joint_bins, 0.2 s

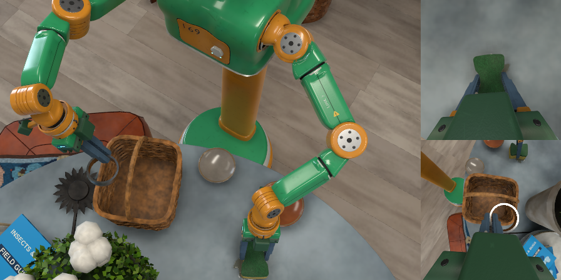R joints 105 12 -103 41 128 -90 -87, 448 -49 236, -10 34 -93, 90 43 6, 6. L joints 54 63 -76 90 -124 61 -114, 417 331 23, 30 13 -94, 51 -86 4, 47. Torso joints 776. Camera 599 330 1122, -32 -21 -92, -55 84 -1

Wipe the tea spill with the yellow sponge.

128 127 128 126 128 127 127 1 134 105 128 115 123 138 134 147 128
